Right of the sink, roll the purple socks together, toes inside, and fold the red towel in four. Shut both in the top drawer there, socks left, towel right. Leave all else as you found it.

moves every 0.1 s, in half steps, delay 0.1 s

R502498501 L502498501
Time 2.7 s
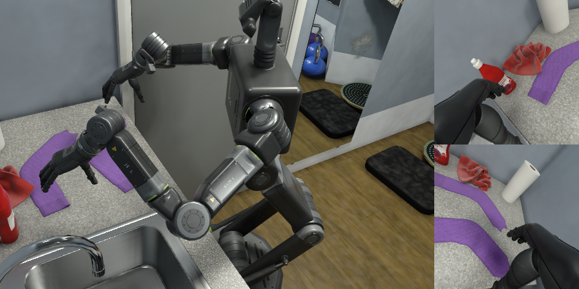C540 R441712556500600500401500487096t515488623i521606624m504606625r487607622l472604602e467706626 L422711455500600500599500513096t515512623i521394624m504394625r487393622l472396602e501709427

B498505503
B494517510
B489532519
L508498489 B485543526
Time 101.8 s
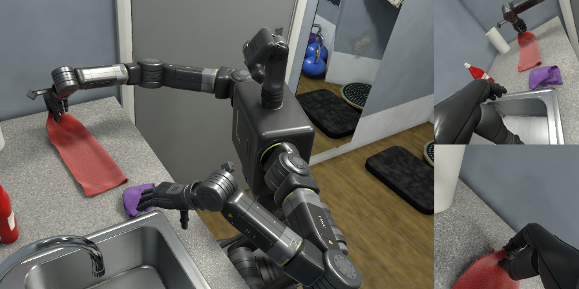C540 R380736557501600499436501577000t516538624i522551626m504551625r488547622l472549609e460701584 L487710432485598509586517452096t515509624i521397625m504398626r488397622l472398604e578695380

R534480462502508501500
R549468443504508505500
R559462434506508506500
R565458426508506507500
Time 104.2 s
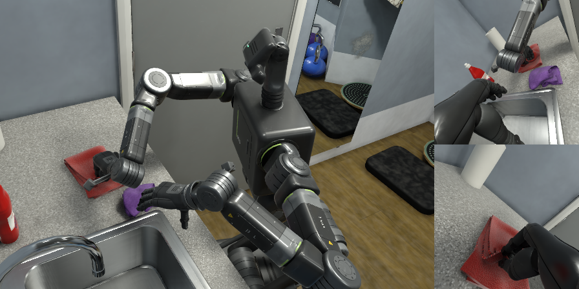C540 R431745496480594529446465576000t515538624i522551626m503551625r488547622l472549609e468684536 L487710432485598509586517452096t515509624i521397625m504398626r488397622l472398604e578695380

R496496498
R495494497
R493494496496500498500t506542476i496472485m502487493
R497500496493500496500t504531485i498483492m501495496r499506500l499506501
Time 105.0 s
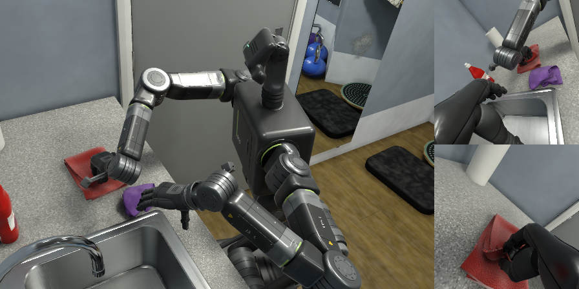C540 R431745493484596522443473578014t515533624i521562626m504562625r487564622l470566610e467685537 L487710432485598509586517453096t515511623i521398625m504396626r487395622l472397603e578695380

R505494496489500492500t500492500i500513498m501513500r501507499l502506499
R510494490487500491500t500499500m501508500r500504500
R517488482485500490500l500501500
R519472478482500488500t500509499i499499500m500501500r500499500
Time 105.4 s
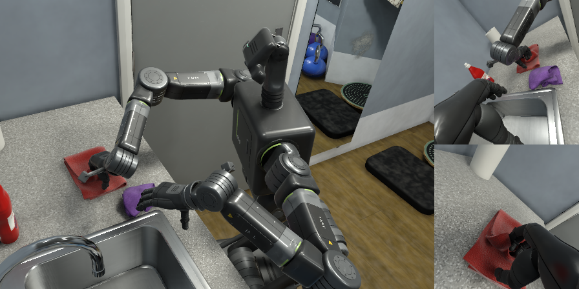C540 R432744491491599513442484580043t515520624i522579624m504578625r488574621l473575609e465686540 L487710432485598509586517452096t515511623i521398625m504396626r487395622l472397603e578695380

R516454484480500487500t501519496i499491500m500495500
R510438499480492487500t500499500i499499501m500499500
R508436514482482490500i500497501m500496501e495444547
R510444528488466501500t499489502i500498501m500497501e501420564
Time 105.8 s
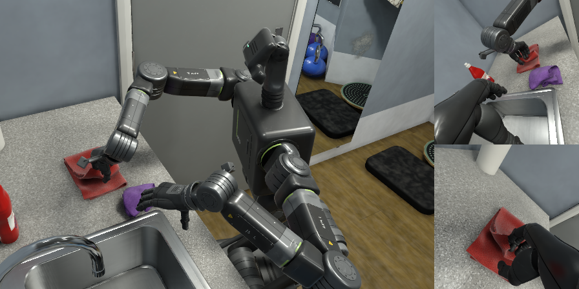C540 R435735488500600500439500579032t516529623i521575625m504576625r488572621l472575609e464683544 L487710432485598509586517453096t515511623i521398625m504396626r487395622l472397603e578695380

R516462538495454509500i500496501m500495501e507418572
R522478544501444514500i500497500m500496500e505438583
R523488546502438517500i500498500 L502500505500502500500
R523492546503434520500 L491504525500508500500
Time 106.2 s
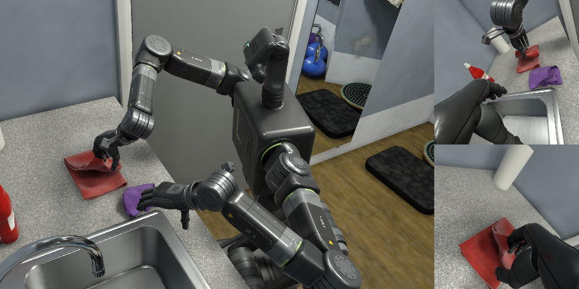C540 R438728495494600496416497554035t515522624i521572626m504571626r488572621l472575609e465668559 L487710432485598509586517452096t515511623i521398625m504396626r487395622l472397603e578695380

R522494548503434520500 L480512549500514500500
R522494548503436520500 L470520572500522500500
R521494550503436520500m500501500 L465526586501526503500e429478500
R522494548503436520500 L461528593501530503500e418474504
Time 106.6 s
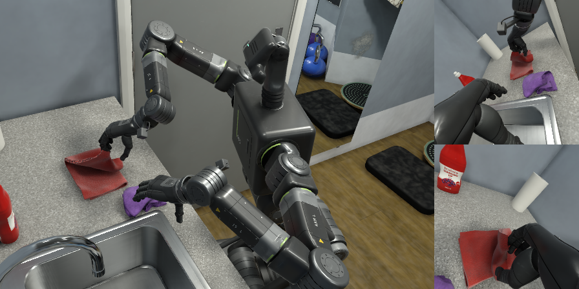C540 R442727504482598493402482510035t515522624i521572626m504570625r488572621l472575609e466666579 L483713443486598511580517442096t515511623i521398625m504396626r487395622l472397603e571693380

R524494547503436520500m500502499 L462528595501530503500
R524494547503436520500i499500499 L461530597502530501500
R520492547503438520500m500502500 L460530599504530502500
R517494541502446517500m500502501 L462528595504530502500
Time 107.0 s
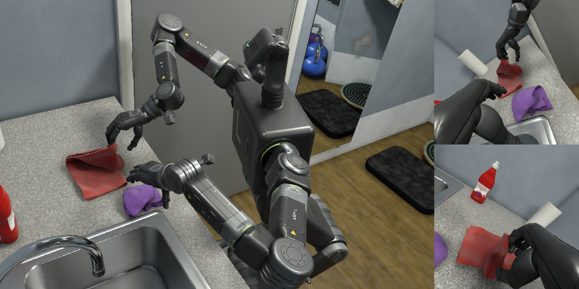C540 R446726513473595485411469466035t515521624i521572625m504571624r488572621l472575609e471669603 L475720462488598514566519427096t515511623i521398625m504396626r487395622l472397603e552688381

R514496533500458513500 L463526589501528503500e403494532
R508496518501476507500i500499500m500502501 L468522576501524503500e416496534
Rm500502501 L477518560502518501500e434502530
L488510535502510501500e464504517
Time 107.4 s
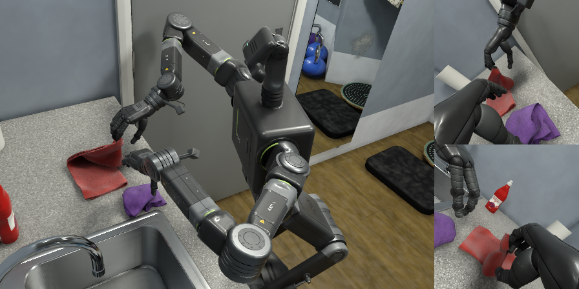C540 R448725519470593478425463445036t515521624i521573625m504572625r488572621l472575609e480675620 L468725480490598517550520416096t515511623i521398625m504396626r487395622l472397603e532687388

Ri500498500 L496502512502504501500e487500507
hold
hold
Ri500498500
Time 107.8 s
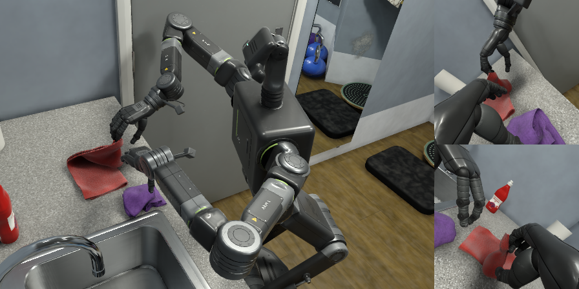C540 R448725518470593479425463445036t515521624i521573625m504572625r488572621l472575609e480675621 L466726483490598519548521415096t515511623i521398625m504396626r487395622l472397603e527687390

hold
Ri500498500
L503498499
hold
L503498499
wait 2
Rm500501500
R500498496498506499500 L507494490
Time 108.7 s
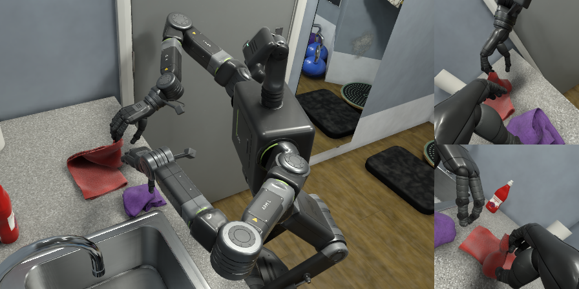C540 R448725518470593479425463445036t515521624i521572626m504573626r488572621l472575609e480675620 L466726482490598519548521415096t515511623i521398625m504396626r487395622l472397603e527688390

R496500486497518496500 L521484473
R492500477498532492500 L536474451
R486500467499544488500e456468410 L546468432500498500500
R484502462499552486500e455464394 L549464418498492499500
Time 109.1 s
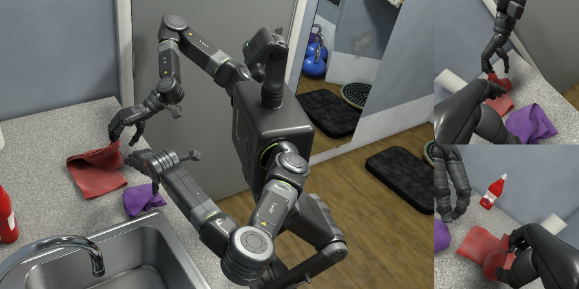C540 R446726516471594482416466458036t515521624i521572626m504573625r488572621l472575609e476674615 L471723476490598519548521415096t515511623i521398625m504396626r487395622l472397603e533688387

R482502458499556486500 L550464409498486499500
R481502460499556486500 L546468407498482499500
R479502459499556486500 L544470406498480499500
R479504459498556487500i500500499e480494394 L542472407497480496500
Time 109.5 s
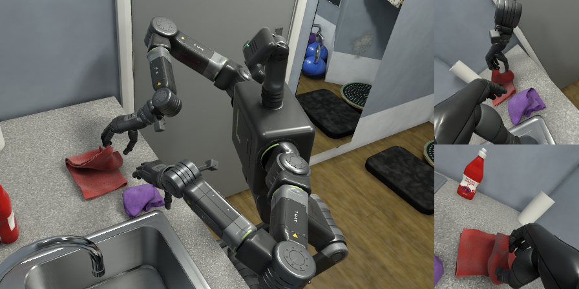C540 R442727507476597491403475494036t515521624i521571625m504573625r488572621l472575609e468668592 L480716457488598517557520420096t515511623i521398625m504396626r487395622l472397603e553690381

R477510458498556487500e487500390 L539472407497478496500
R475512457498554487500 L534474416496480498500
R472512455497556485500i500501500m501499499 L529476429496484498500
R472514455497556485500 L522484451496488498500
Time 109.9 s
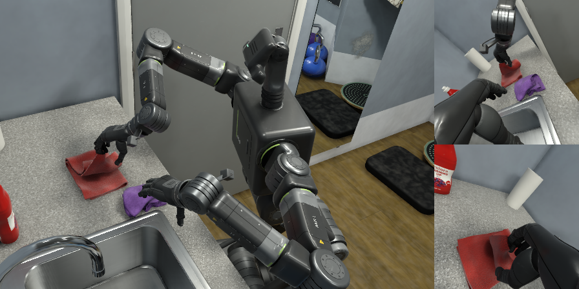C540 R437729498483599498407485533036t515521624i521571625m504574625r488572621l472575609e464668571 L488711438487598513568518429096t515511623i521398625m504396626r487395622l472397603e571694380

R473516453498556487500 L510492478
R476522455496554486500i500502501m500499500 L502496496
R481528460494550485500
R488538468492544485500m500498500 L501498503500500500500
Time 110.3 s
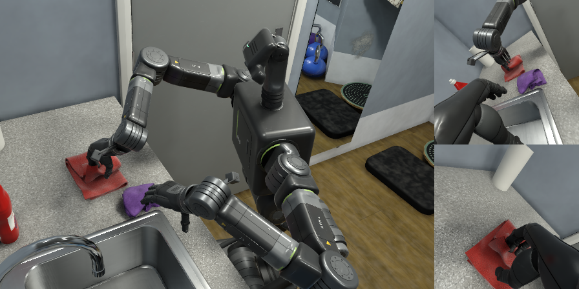C540 R433733489494600500425495566036t515521624i521572625m504574625r488572621l472575609e464675552 L489710433488598512571517432096t515511623i521398625m504396626r487395622l472397603e576695380

R497546476491536484500m500498500e503558456
R503546486489528487500
R504538493490518490500m500498500
R505526496492508493500m500497500
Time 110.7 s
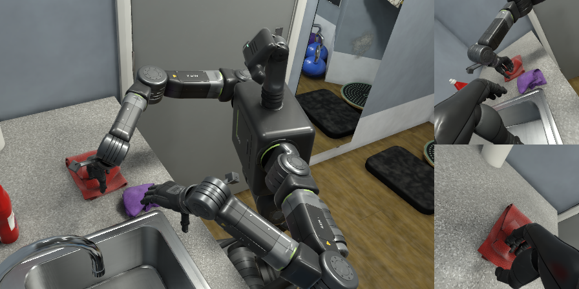C540 R432743484504600494444507582036t515521624i521572625m504573625r488572621l472575609e465686542 L489710433488598512571517432096t515511623i521398625m504396626r487395622l472397603e576695380

Ri500501500
R502502501
Ri500499500
Rm499500500r500501500
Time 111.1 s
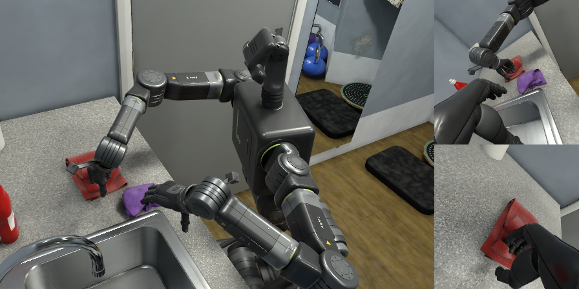C540 R433745483506599492445510583036t515521624i521573625m504571625r488572621l472575609e464688541 L489710433488598512571517432096t515511623i521398625m504396626r487395622l472397603e576695380

hold
hold
Rm500501500 L500496504
L502496505
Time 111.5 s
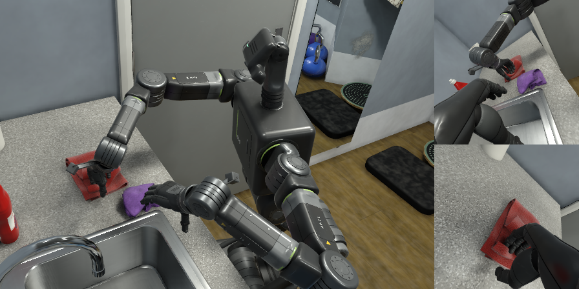C540 R432745483506599492445510583035t515521624i521572625m503571625r488573621l472575609e464688541 L489710433488598512571517432096t515511623i521398625m504396626r487395622l472397603e576695380

L502496505
hold
Rm500501500
hold
Rm501502501
R506494494498500499500
R509490487496500498500
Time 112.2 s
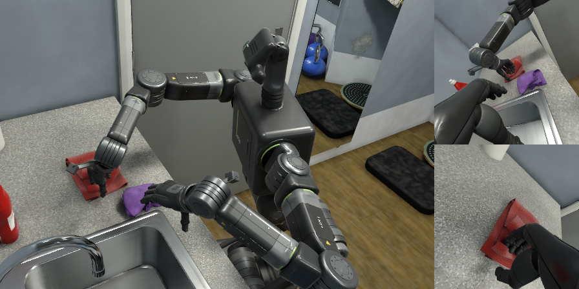C540 R433745483506599492445510583036t515521624i521572625m504572625r488573621l472575609e464688541 L489710433488598512571517432096t515511623i521398625m504396626r487395622l472397603e576695380

R510486481495500497500
R510488481
R508490486m500499500
R505494496498500499500
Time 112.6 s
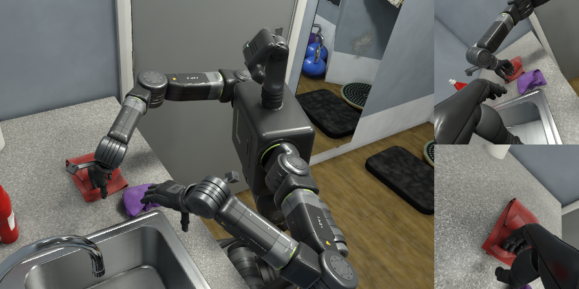C540 R434743479508599490445513583037t515521624i521572625m505574626r488573621l472575609e465688539 L489710433488598512571517432096t515511623i521398625m504396626r487395622l472397603e576695380

hold
hold
hold
Rt500499500i500502500m499499499
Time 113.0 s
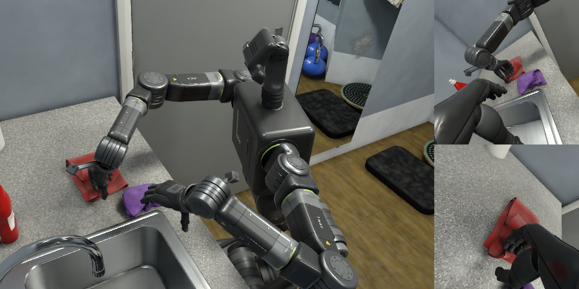C540 R435743478508599489446514583036t515521624i521572625m505573626r488573621l472575609e466688538 L489710433488598512571517432096t515511623i521398625m504396626r487395622l472397603e576695380

Rt500493502i499509502m500493497r500495499l500499500
Rt500481502i497521502m500478480r500482489l503487497
Rt500473500i495526499m502472460r502470469l506469483
Rt500474497i495523496m502480459r503472454l506467464
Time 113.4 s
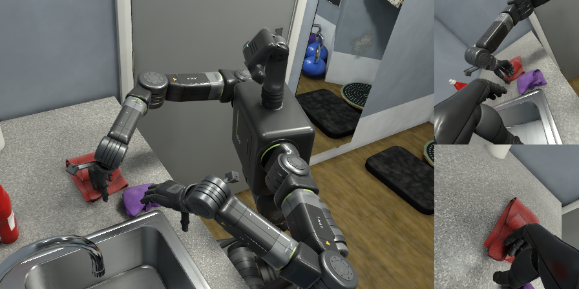C540 R435743478508599489446514583048t515509626i519588628m504556613r488560615l474566608e466688538 L489710433488598512571517432096t515511623i521398625m504396626r487395622l472397603e576695380

Rr502487459l504479458
Rm500500487l501494469
Rm500500494r500501492l500500486
Rm500500496r500500498
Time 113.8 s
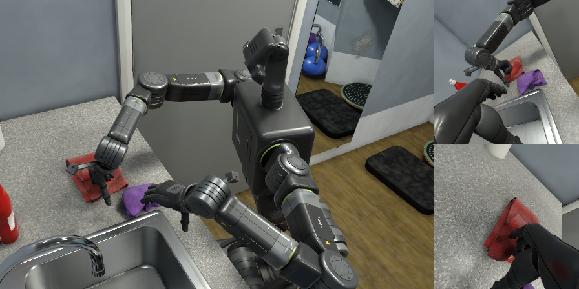C540 R435743478508599489446514583071t515488623i515605624m506544577r490540568l479538563e466688538 L489710433488598512571517432096t515511623i521398625m504396626r487395622l472397603e576695380

Rr500500498l500500498
R500488504498500499500t500505501i500495501r500500499l500501499
R494470511496500498500t500510502i500490502
R491452520493502496500t500512501i500489501
R489446533489502494500t500513500i500487500e491470543
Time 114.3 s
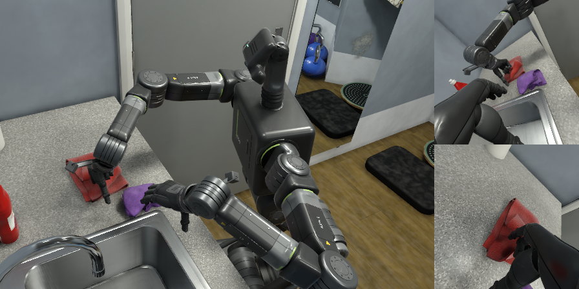C540 R434740479509599488446515583064t515493624i515600625m506543574r490540566l478539560e465687539 L489710433488598512571517432096t515511623i521398625m504396626r487395622l472397603e576695380

R487450545486504492500t500510500i500489500e488462552
R486464556484506491500t500511500i500488500e490452565
R486476563484510491500t500513500i500488500e490464577
R486484568485510490500t500511500i500490500e489484578
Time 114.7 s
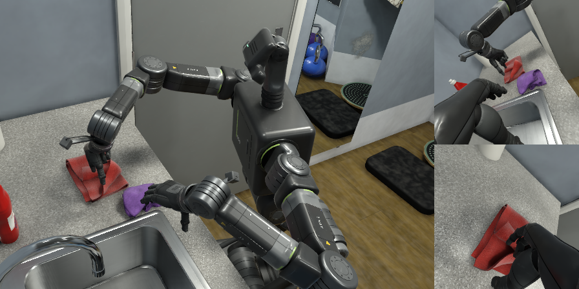C540 R431731486513597479449525582042t515507625i515585626m506543574r490540566l479539560e463679551 L489710433488598512571517432096t515511623i521398625m504396626r487395622l472397603e576695380

R487490570483510489500t500508500i500495500e488498580
R486492568482512490500t500502500i500497500
R489498562484512491500t500502500
R491510554486512492500t500503499i500494499r500500499l500500499
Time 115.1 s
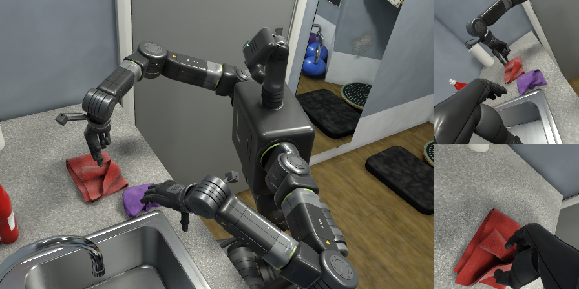C540 R429729499517593466457538582027t515518625i515575625m506543574r490540566l479539560e461677568 L489710433488598512571517432096t515511623i521398625m504396626r487395622l472397603e576694380

R491522541486512492500t500501500i500499500r500500499
R494532528488512493500r499500500
R496538520489512494500r500500501
R500534513490510497500l501500500
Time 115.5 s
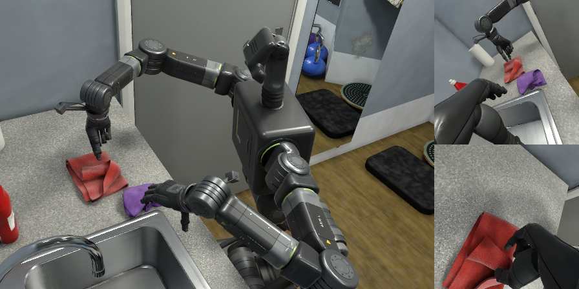C540 R427733508518588456467548581024t515519624i515573625m506543574r490540566l478539559e461682579 L489710433488598512571517432096t515511623i521398625m504396626r487395622l472397603e576694380

R499524511492508498500
R501510507
hold
hold
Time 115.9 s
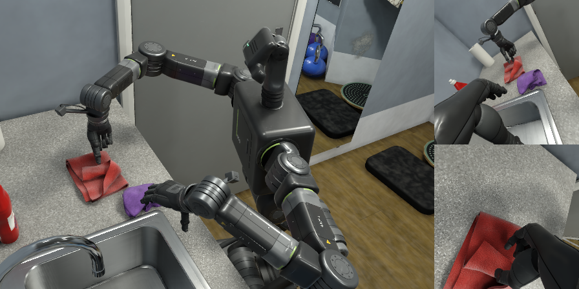C540 R426738509517585450472553580025t515519625i515574625m506543574r490540566l479539559e460686583 L489710433488598512571517432096t515511623i521398625m504396626r487395622l472397603e576694380

hold
R502506501
R503516499
R505522496
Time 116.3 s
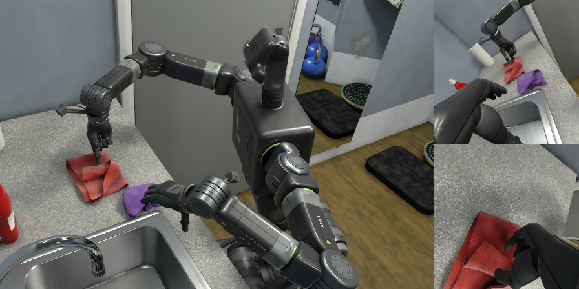C540 R426738509517585450472553580025t515519625i515574625m506543574r490540566l479539559e460686583 L489710433488598512571517432096t515511623i521398625m504396626r487395622l472397603e577694380

R505522491
R508516486
R510510482e498498483
R510504481i499501500
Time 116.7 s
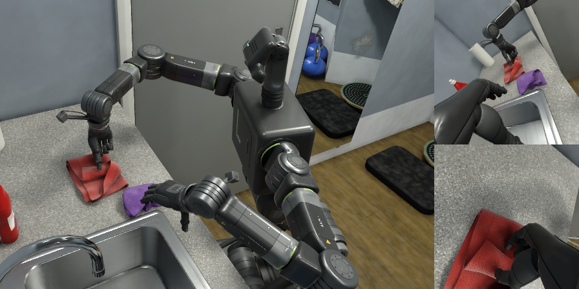C540 R427743507517585450472552580025t515519625i515573625m506543574r490540566l479539559e460688581 L489710433488598512571517432096t515511623i521398625m504396626r487395622l472397603e576694380

R507502483t500504500i499498500
R506502489t500506500i499496500
Ri500496500
Rt500505500i500496501
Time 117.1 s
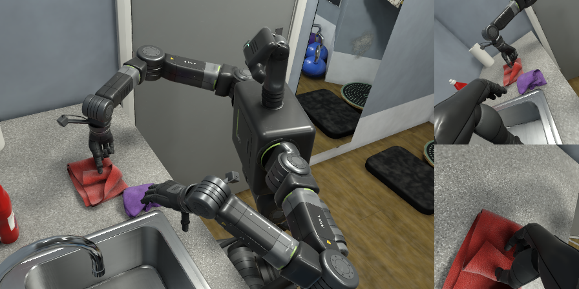C540 R428743504517585451472552581020t515522625i515570625m506543574r490540566l479539559e460688578 L489710433488598512571517432096t515511623i521398625m504396626r487395622l472397603e577694380

Rt500505500i500497501
Rt500505500i500496500
Rt500505500i500494500
Rt500505500i501494500
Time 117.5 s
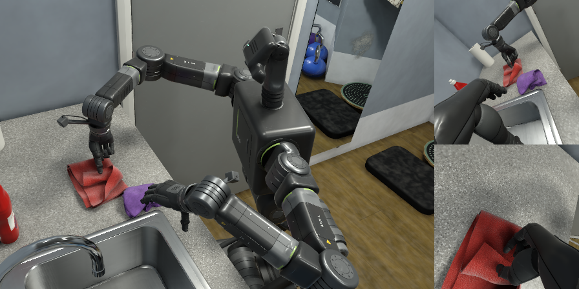C540 R428744504517585451472552581011t515528625i515565626m506543574r490540566l479539559e460688578 L489710433488598512571517432096t515511623i521398625m504396626r487395622l472397603e576694380

Rt500505500
Rt500505500i501494500
Rt500505500i500495500
Rt500505500i500494500
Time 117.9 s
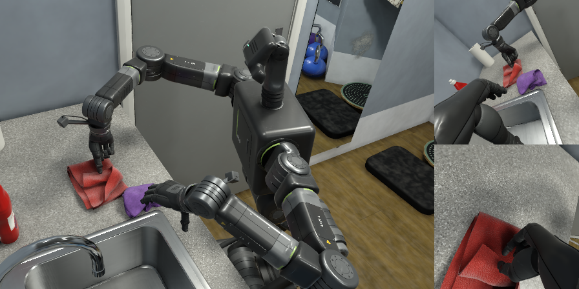C540 R428744503517585450472553580002t515534625i516558626m506543574r490540566l479539559e460688578 L489710433488598512571517432096t515511623i521398625m504396626r487395622l472397603e576694380

Rt500506500i501494500
Rt500506500i501494499
Rt500506500i501494498
Rt500507499
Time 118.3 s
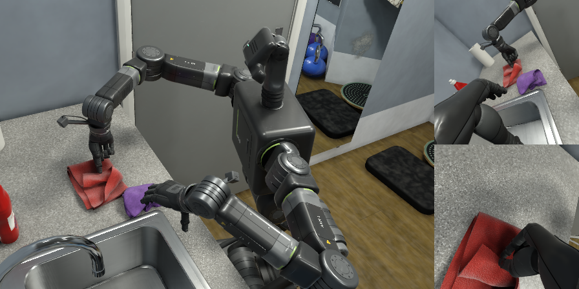C540 R428744503517585450472553580000t515540625i517552626m506543574r490540566l479539559e460688578 L489710433488598512571517432096t515511623i521398625m504396626r487395622l472397603e576694380

Rt500508499
Rt501514496i502489496r500500499
Rt503531487i505473486m500500497r500500497l500500498
Rt506548474i509460472
